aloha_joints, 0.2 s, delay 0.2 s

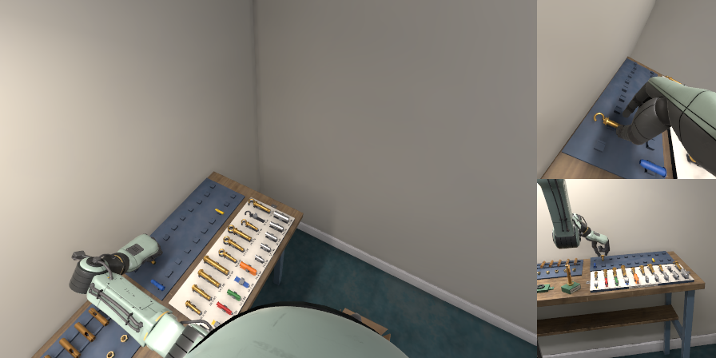R joints -76 22 73 -40 -86 96, 356 536 58, 10 18 -98, 96 -29 5, 10, tips 20 36 149, 21 77 150, 8 52 90, -13 48 79. Torso joints 783. Base. Camera 105 21 910, 63 18 -76, 27 -96 0
[-1.321, 0.379, 1.269, -0.701, -1.498, 1.676, 0.08, 0.020, 0.036, 0.149, 0.021, 0.077, 0.150, 0.008, 0.052, 0.090, -0.013, 0.048, 0.079, 0.783, 0.000, 0.000, 0.000]

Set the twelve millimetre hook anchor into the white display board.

[-1.324, 0.379, 1.227, -0.704, -1.466, 1.706, 0.09, 0.019, 0.036, 0.149, 0.021, 0.078, 0.150, 0.008, 0.052, 0.089, -0.014, 0.048, 0.080, 0.783, 0.000, 0.000, 0.000]
